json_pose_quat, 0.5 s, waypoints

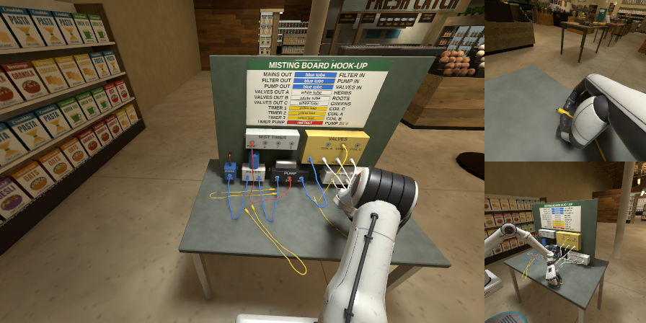R 499 -451 778, 19 -43 -88, -92 -40 0, 0, tips 25 50 154, 26 80 156, 9 62 93, -14 58 83, -30 58 75. Base. Camera 29 159 1584, 80 3 -59, 4 -100 0
{"arm": {"position": [0.499, -0.451, 0.778], "rotation": [0.130, 0.813, -0.531, 0.203], "gripper": 0.000, "thumb": [0.025, 0.050, 0.154], "index": [0.026, 0.080, 0.156], "middle": [0.009, 0.062, 0.093], "ring": [-0.014, 0.058, 0.083], "little": [-0.030, 0.058, 0.075]}, "base": [0.000, 0.000, 0.000]}

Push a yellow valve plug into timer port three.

{"arm": {"position": [0.499, -0.452, 0.777], "rotation": [0.130, 0.813, -0.530, 0.202], "thumb": [0.025, 0.057, 0.151], "index": [0.027, 0.073, 0.153], "middle": [0.009, 0.063, 0.090], "ring": [-0.014, 0.060, 0.080], "little": [-0.030, 0.059, 0.072]}}
